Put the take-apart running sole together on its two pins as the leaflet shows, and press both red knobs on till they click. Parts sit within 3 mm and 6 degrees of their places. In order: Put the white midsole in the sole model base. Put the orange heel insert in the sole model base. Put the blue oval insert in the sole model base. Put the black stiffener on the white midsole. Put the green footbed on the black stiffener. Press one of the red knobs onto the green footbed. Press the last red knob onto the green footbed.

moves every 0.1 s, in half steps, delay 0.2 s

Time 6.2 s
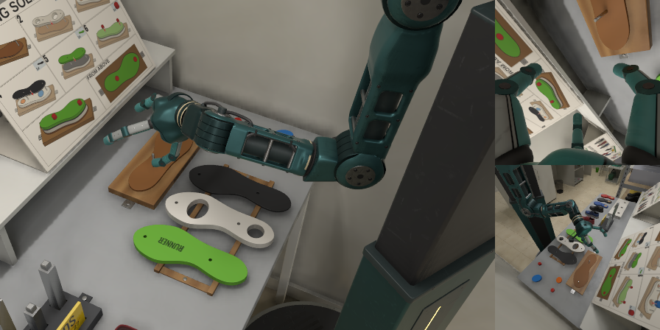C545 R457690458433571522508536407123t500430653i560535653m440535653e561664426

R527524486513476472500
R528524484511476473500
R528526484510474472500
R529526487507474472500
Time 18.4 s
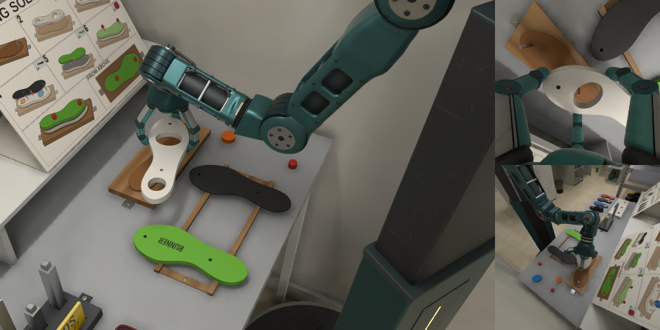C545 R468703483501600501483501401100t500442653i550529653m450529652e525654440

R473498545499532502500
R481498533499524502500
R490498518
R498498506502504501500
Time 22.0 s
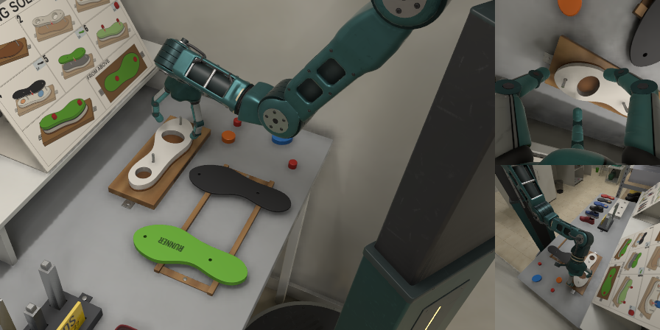C545 R480708503485598514453505412091t500436652i543525652m458524652e533657444

R584514520495512491500i490494500m510494500
R573526521484510482500t500510500i497499499m502499499
R559528517478508480500t500517500i493496498m506496498
R547524512480508481500t500508500i497498500m502499500
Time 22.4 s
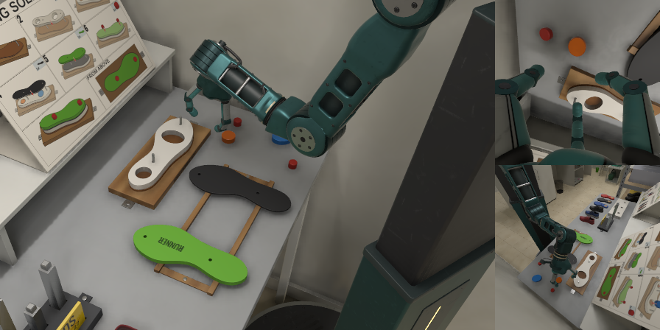C545 R497711507492599509447504415075t500440653i534519652m467519652e542660442

R536518509486506486500t500507500m502499501
R522508505492502494500t500509500
Rt500512500
Rt500512500
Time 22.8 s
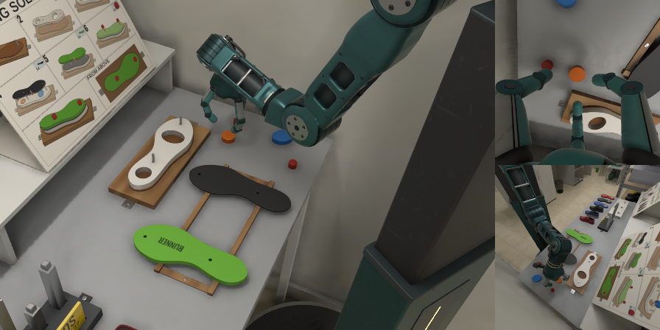C545 R503714508500600500444500417064t500451653i531518652m469518652e540658447

Rt500502499i497498499m504498499
Rt500506498i490494497m510494497
R500502500t500505500i499499500m501499500
R499514502t500503501i498499501m502499501
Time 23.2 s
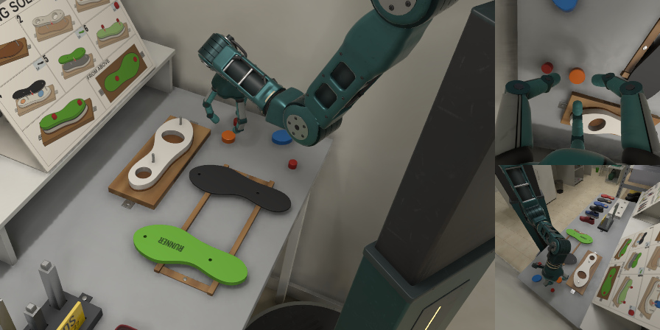C545 R503714508500600500444500417052t500460652i527516651m473516651e540658447

R497532500t500503501i499499502m501499502
R497542500t500504501
R497544500t500505500i496498500m504498500
R499538502500500500500t500505500i495497500m505497500
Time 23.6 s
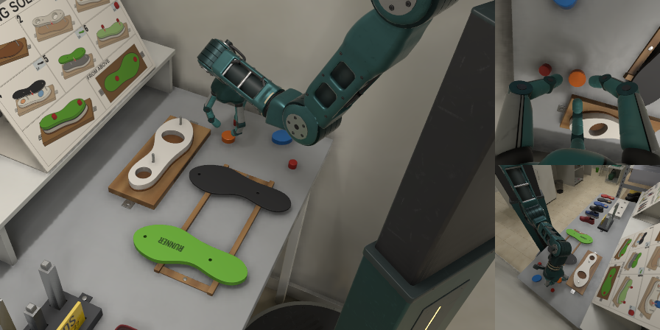C545 R503720508500600500444500417044t500466653i525514653m476514653e540658447

R499528502t500506500m505497500
R500514500t500506500i496498500m505497500
R501506498t500506500i499500500m505497500
Rt500503499i495497498m505497498
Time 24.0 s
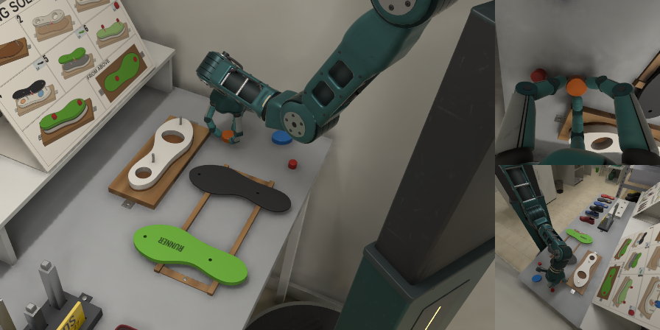C545 R503726508500600500444500417033t500473653i520512653m480511653e539658448

Rt500509496i488493494m512493494
Rt500515493i481489490m519489489
Rt500516493i481489490m520489489
hold
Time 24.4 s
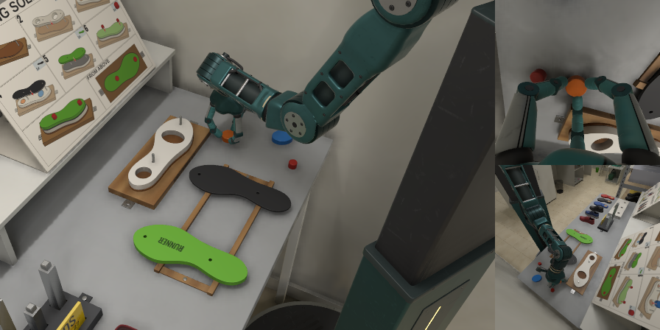C545 R503726508500600500444500417030t500474652i519511652m482511652e539658448

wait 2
R500484500
R500466500502500501500
R498452499511494506500
R495446493520490514500
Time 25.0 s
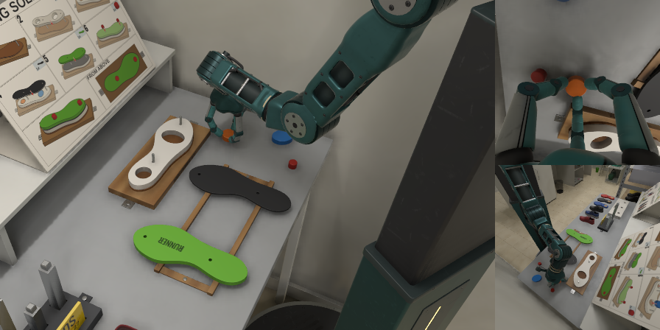C545 R503722508499600501445501417030t500474652i519511652m482511652e540658447

R493450487526488519500
R490456484529488521500
R484464482531488522500
R479470478531490522500
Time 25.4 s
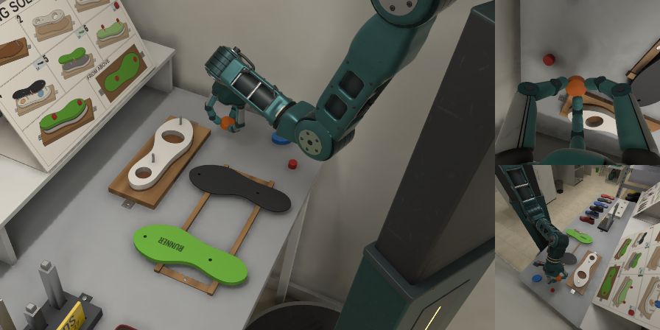C545 R501712506487598518451509413030t500474652i519511652m482511652e549662437

R476476475528490523500
R476478473527488524500
R473482470528488526500
R470484468528486526500
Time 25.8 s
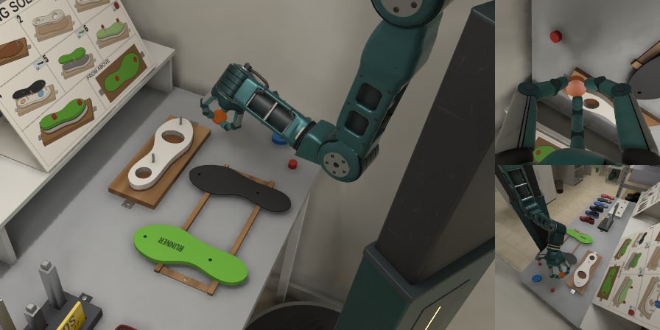C545 R496706502469588536455520413030t500474652i519511652m482511652e559664427

R463486463525484526500
R457488457521482525500
R442492448513478519500
R430492438505474509500
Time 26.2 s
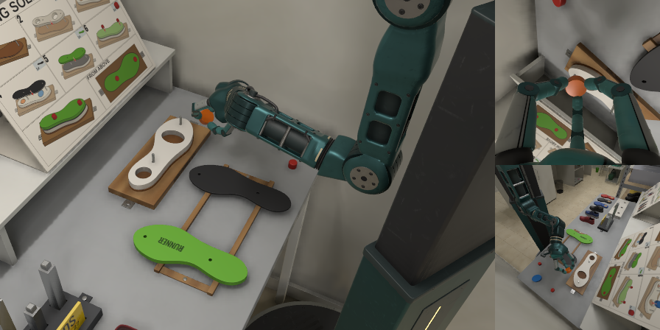C545 R486702493448571547462530412030t500474652i519511652m482511652e568664422

R430494440495476493500
R439496451486480479500
R450496460481482472500
R458498466481484469500
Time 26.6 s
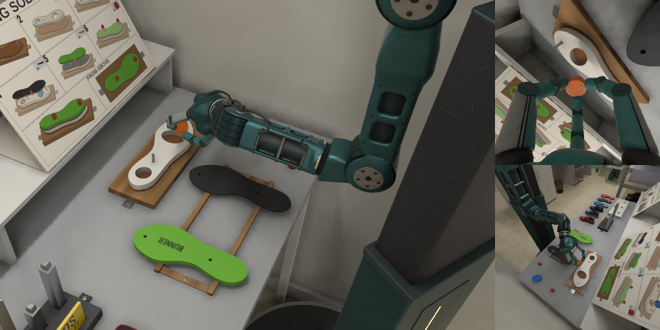C545 R473701482445575537476528407030t500474652i519511652m482511652e564664425

R463498470481486466500
R466498472481488466500
R466498472482488468500
R465502474484488466500
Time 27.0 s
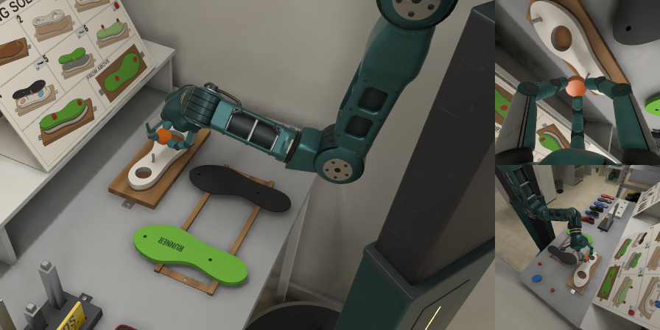C545 R464701474464592518493517402030t500474652i519511652m482511652e549663429

R466504475484488466500
R468510476485490467500
R469524478487488466500
R471536479488488467500
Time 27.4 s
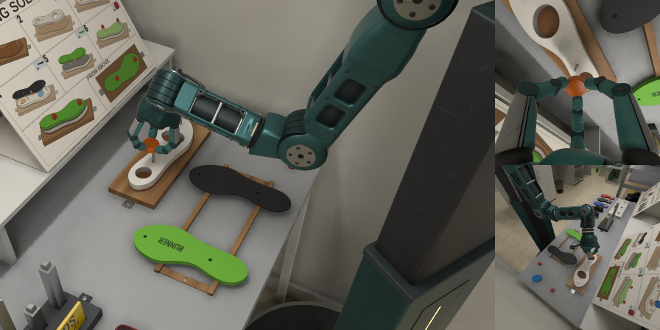C545 R458704468487599505505506400030t500474652i519511652m482511652e532658432

R483548486492492481500
R494554495496496492500
R501536498
hold
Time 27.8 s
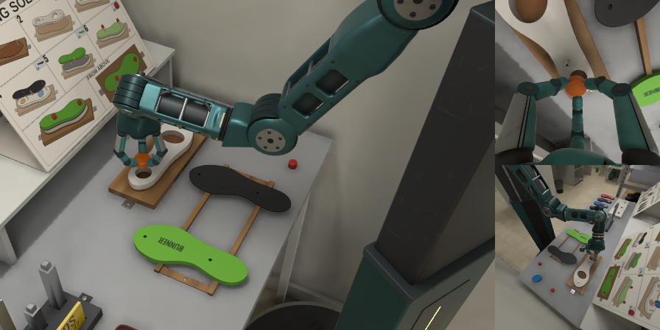C545 R455713465501600500511500401030t500474652i519511652m482511652e521653434

hold
hold
R500510497
R501516496i482490491m520489488
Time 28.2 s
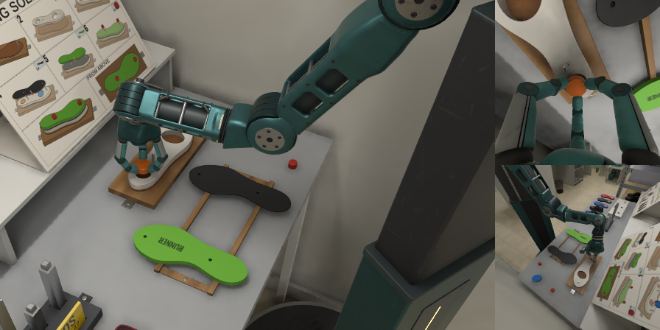C545 R455714465500600500511500401030t500474652i519511652m482511652e521653434

R501516496
R501512498
R500508500
hold
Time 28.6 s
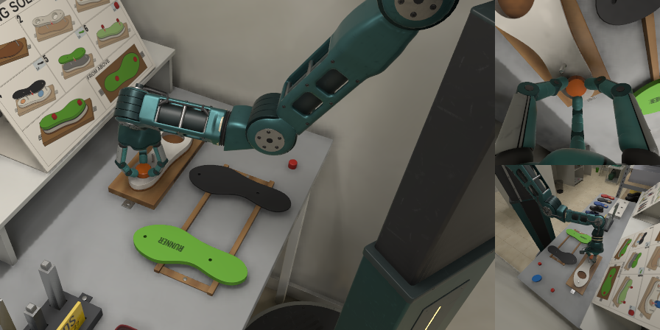C545 R455717465500600500511500401030t500474652i519511652m482511652e521653434

hold
R500502500t500511496i486493494m515492493
Rt500504499i495497498m505497498
Rt500499500i501500500m499500500
R500504500t500499500
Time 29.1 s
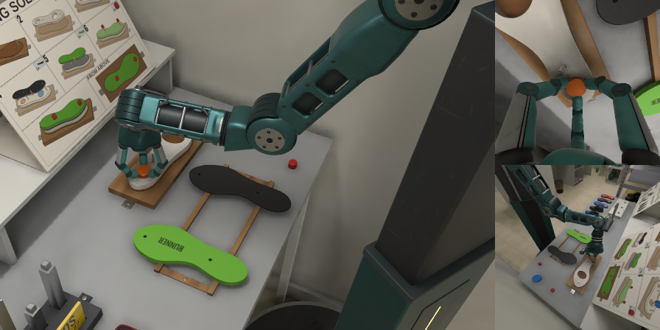C545 R455718465500600500510500401030t500474652i519511652m482511652e521653434

Rt500498500i501501500m499501500
R500504500500500500500t500498500i502501500m498501500
Rt500495500i506503500m494503500
Rt500494500i507504500m492505500
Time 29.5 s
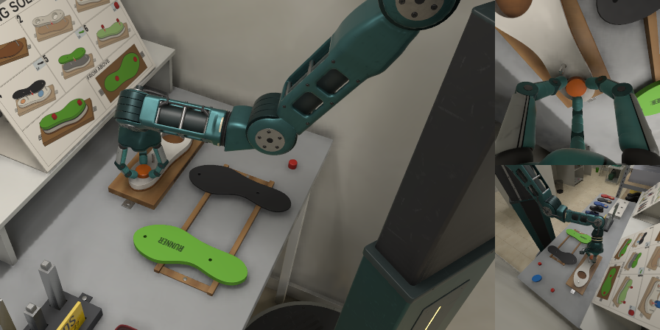C545 R455718465500600500510500401034t500471652i521512652m480512652e521653434

Rt500494500i508504500m491505500
Rt500495500
R500498500t500493500i508505500m492505500
R502474501t500487500i513507500m487507500
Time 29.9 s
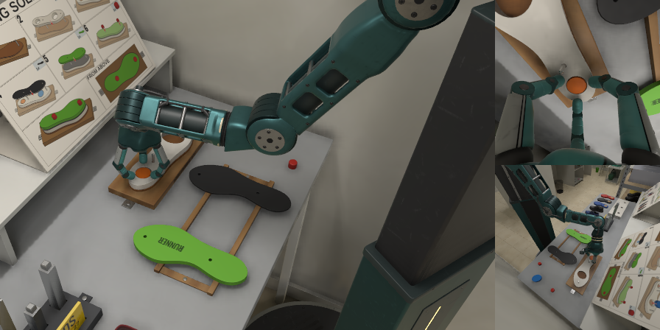C545 R455718465500600500510500401049t500466652i527516652m472516652e521653434

R507448503503500503500t500491500i509505500m490506500
R535446518509504515500t500498500i504502500m497502500
R564456532514508524500t500503501i499500501m501499501
R581472540519510528500
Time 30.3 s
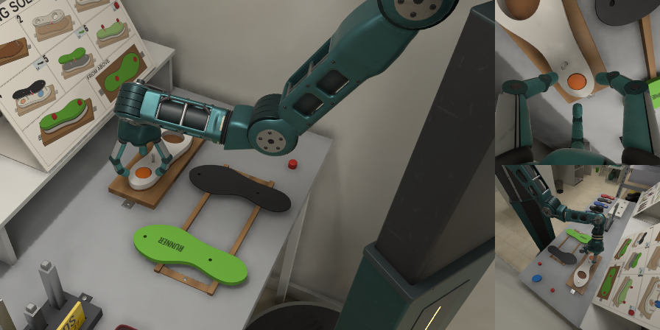C545 R456711465498600502510502401072t500455652i537522652m462522652e526656433

R581484540522510530500t500501500
R582494541523510529500
R583498544525510526500
R589502546528510523500
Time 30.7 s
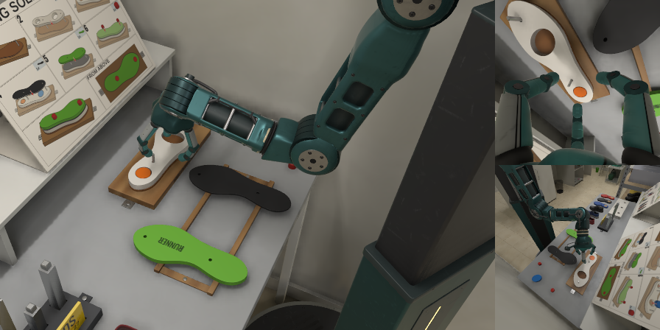C545 R474705475475595519500519402068t500458653i536521653m464521653e551663429

R596506550527512517500
R599508552523514506500
R595510554515516497500
R592514554506516487500
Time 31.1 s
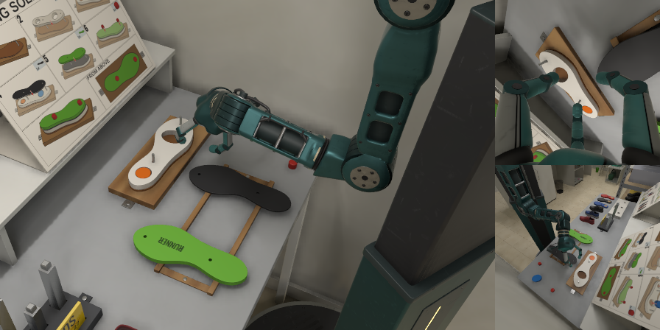C545 R494706486467586538488536408068t500458652i536521653m464521653e571663421

R591518553498514480500
R592520554488514477500
R592520554479516475500
R590518555475514477500
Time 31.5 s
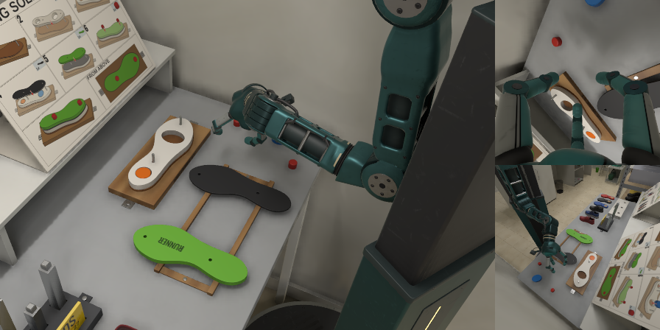C545 R512709496479589541484538409068t500458652i536521653m464521653e573663416

R586520552474512479500
R574516545477510484500
R558512534485508490500
R532506518493504497500
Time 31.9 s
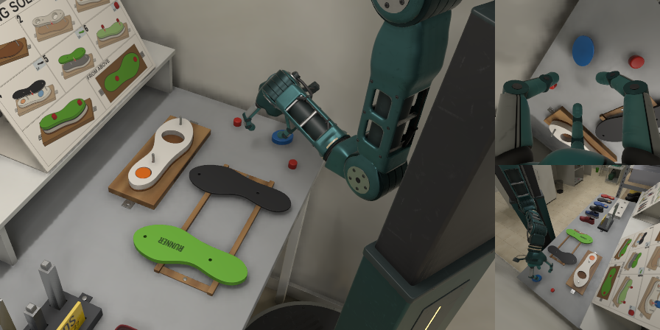C545 R533714508498597522479521405068t500458652i536521653m464521653e564664421

R511500506498502499500
hold
hold
hold
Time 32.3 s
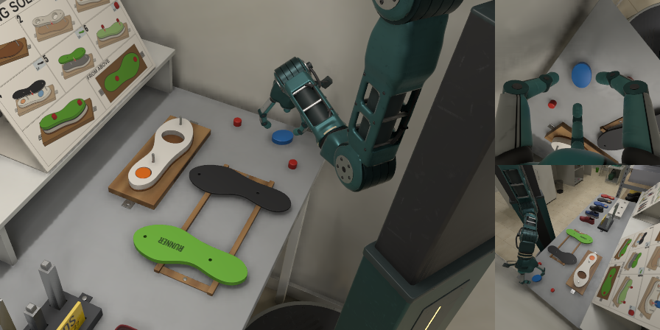C545 R538714510500598519477519404068t500458652i536521653m464521653e563664423

hold
R497514500491502498500t500505500i495497500m505497500
R497528500485504496500
R497540503483504496500t500505500i495497500m505497500
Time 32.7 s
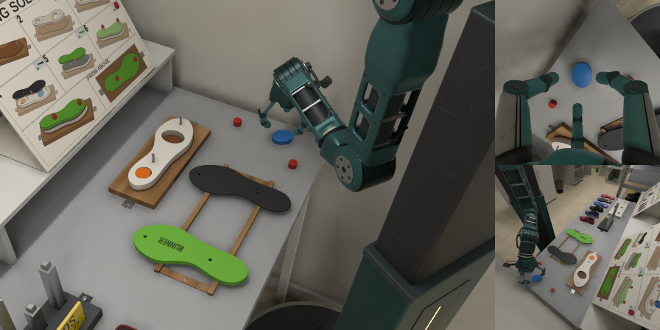C545 R537716510501599515476515404063t500460652i534520653m466520653e562664424

R497546503483504496500t500505500i495497500m505497500
R500540503490502497500t500505500i495497500m505497500
R502530501t500505500i495497500m505497500
R501516498t500505500i495497500m505497500
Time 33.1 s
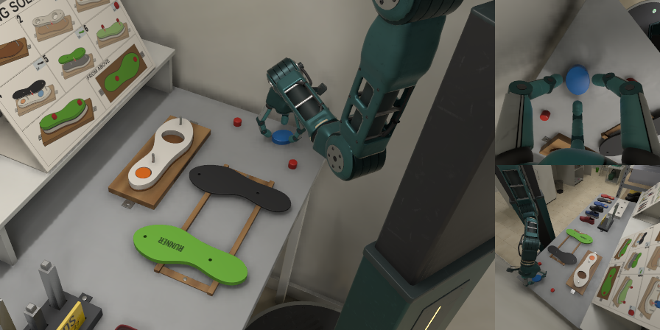C545 R537725510504600506475506403049t500467652i528516653m472516653e559664431

R500506500500500500500t500505500i495497500m505497500
Rt500503499i495497498m504497498
Rt500509497i488493495m511493495
Rt500514494i481489491m518489491
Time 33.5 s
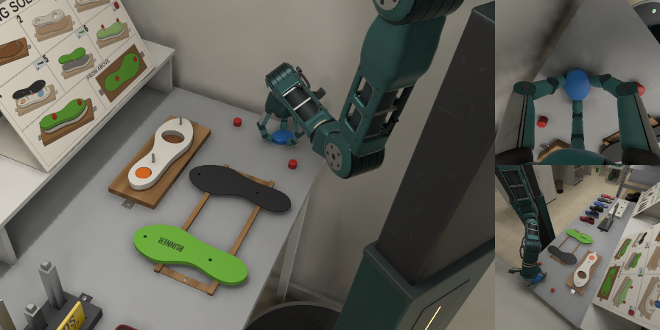C545 R537726510504600506475507403045t500469653i526515653m474515653e559664431

Rt500516494i480489491m519489491
hold
hold
R501484498
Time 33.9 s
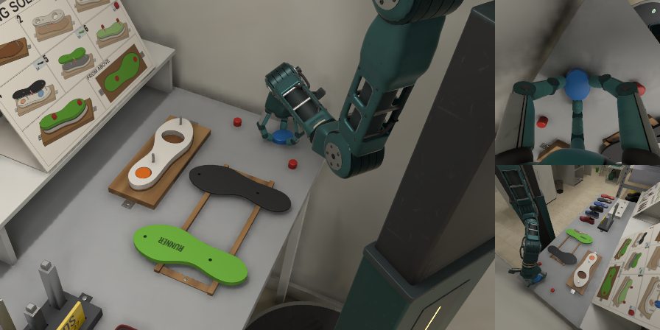C545 R537726510504600506475507403042t500470652i525515652m475514652e559664431

R498466499502502501500
R494448498512506504500
R490438497522510508500t500506499i491495497m508495497
R481440492527512511500m505497499
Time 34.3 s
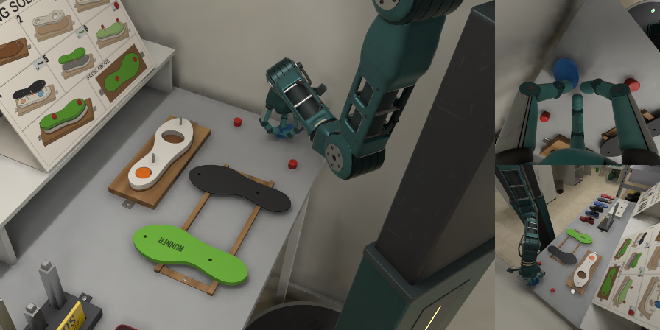C545 R537720510503600509473510404007t500484647i508505645m492505645e560664429

R478458492524512512500t500493506i509505508m491505508
R485482496513506506500t500494506i507504507m492504508
Rt500497504i505503505m495503505
Rt500503501i499499502m501499502
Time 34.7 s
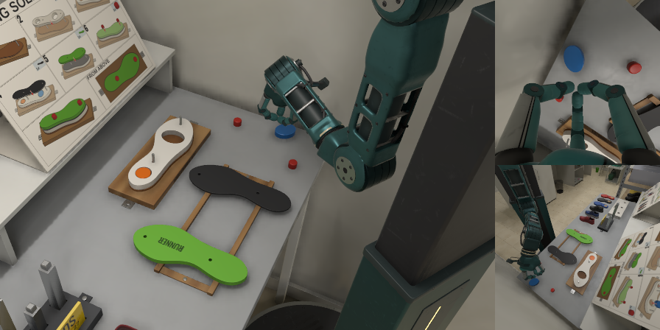C545 R533711509498597525465523409017t500481652i513507651m486508652e563664423

Rt500505500i497498500m504498500
Rt500505500i496498500m504498500
Rt500505500i496497500m504497500
Rt500505500i496498500m504498500
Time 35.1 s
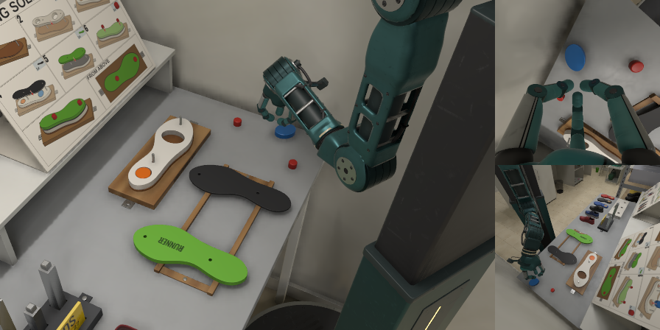C545 R533711509498597525465523409008t500487652i510506652m489506652e563664423

Rt500505500i496498500m504498500
Rt500505500i496497500m504497500
Rt500505500m504498500
Rt500505497i493496496m507496496
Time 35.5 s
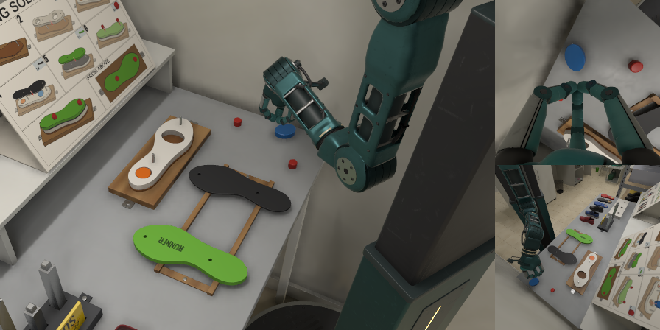C545 R533711509498597525465523409001t500491653i507504653m492504653e563664423

Rt500505497i493496496m507496496
Rt500505497i493496496
hold
Rt500502499i496498498m503498498
Rt500489501i509505500m491505500
Rt500475500i522513500m478513500
Rt500472500i526515500m475515500
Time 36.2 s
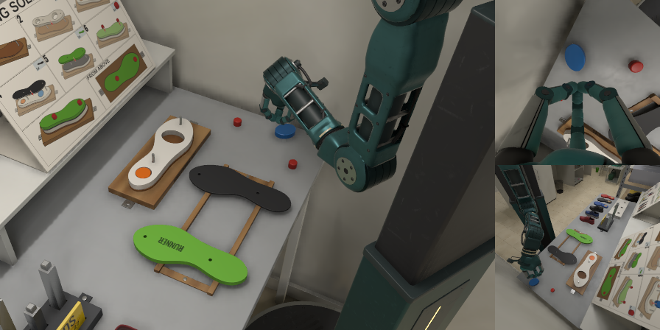C545 R533711509498597525465523409002t500490653i508504653m492505653e563664423

hold
Ri510506499
hold
hold
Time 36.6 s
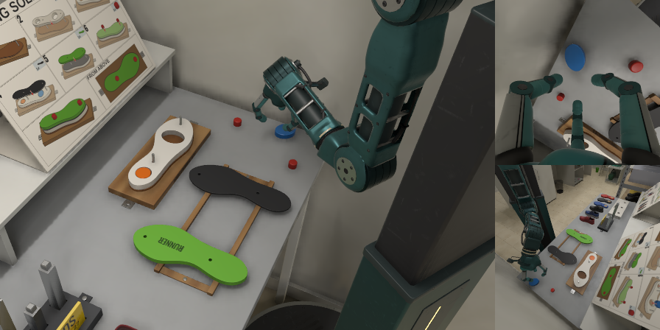C545 R533711509498597525465523409058t500463653i532518653m468518653e563664423

hold
hold
R500496500502508504500
R502492501505518507500
R503490503508526509500
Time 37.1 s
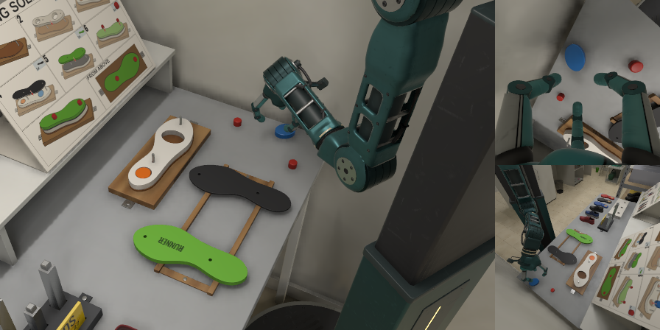C545 R533710509497597526463523410060t500462653i533519652m467519653e563664423

R506490505510530513500
R508492506510532516500
R511496506509532515500
R511500506509532515500
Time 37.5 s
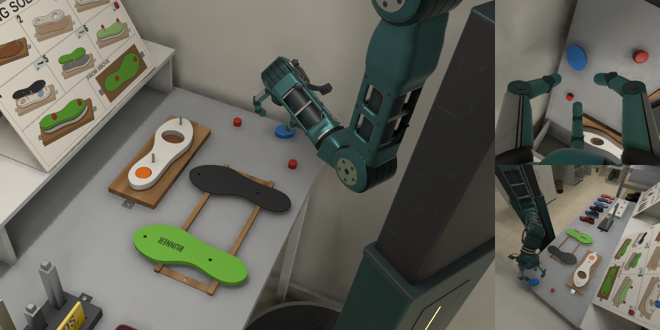C545 R534708511494594533443524422060t500462653i533519652m467519653e563664423

R509504508506534515500
R508506509503534515500
R508506509501534514500
R509508508497534513500
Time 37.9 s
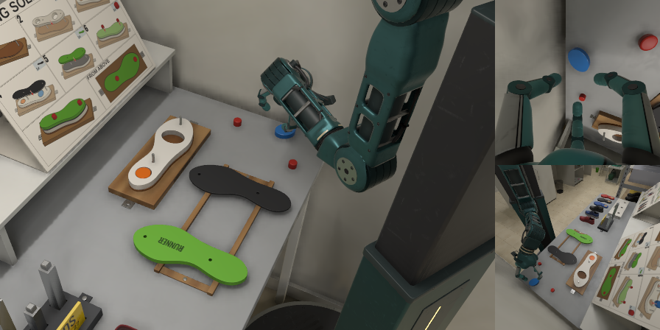C545 R536709513493592539421519442060t500462653i533519652m467519653e563664424

R509508508494534513500
R508508509491532511500
R506510508490532510500
R508510509485534509500
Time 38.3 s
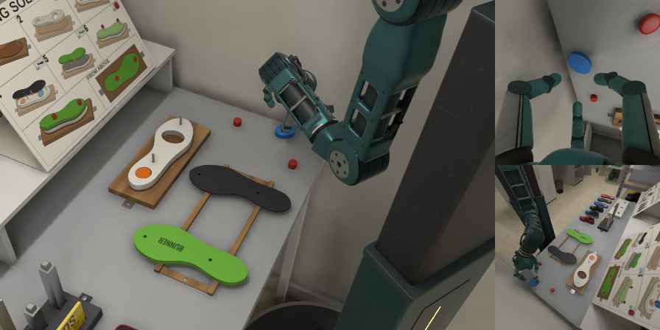C545 R538711514494593537408508463060t500462653i533519652m467519653e560664429

R508510509484534507500
R508510509484532507500
R506510508487532507500
R506506508489528504500
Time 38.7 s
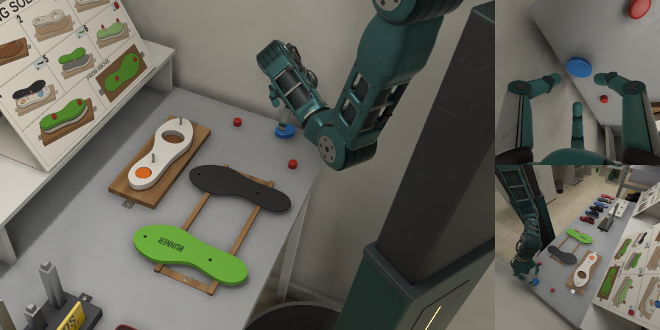C545 R540713515496596529401500484060t500462653i533519652m467519653e555663438

R505504504492520504500
R503504503496510502500
hold
hold
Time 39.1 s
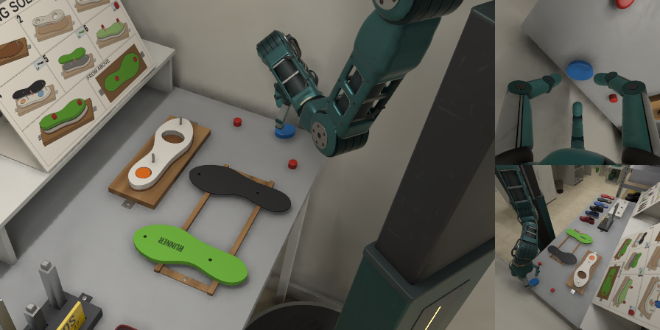C545 R541715517497597524400497499060t500462653i533519652m467519653e553662443

hold
R500508500491498498500t500506499i496498500m505497499
R499522502480496496500
R497536503472496493500t500505500i496498500m505497500
R499544504472496493500t500504500i496498500m504498500
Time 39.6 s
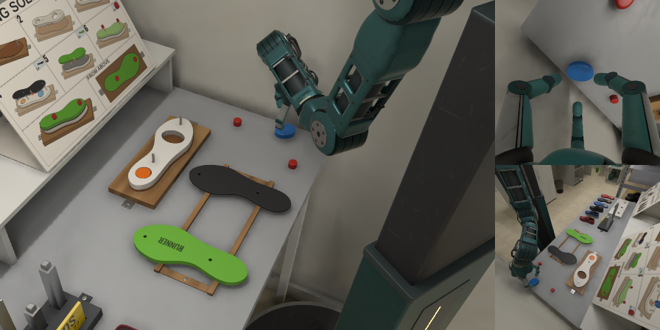C545 R541716516498598519400498498055t500465652i532518652m469518652e552661446

R500542503481496495500t500504500i496498500m504498500
R500534500t500505500i496498500m504498500
R500518500t500504500i496498500m504498500
R500506497t500499500i499500500m501500500
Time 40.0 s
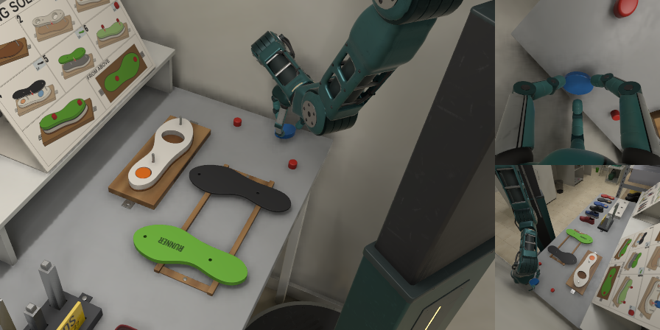C545 R541725517502600503400502496043t500471652i527515652m474515652e549658454

Rt500505498i493496497m507496497
R500508500
Ri494496498
hold
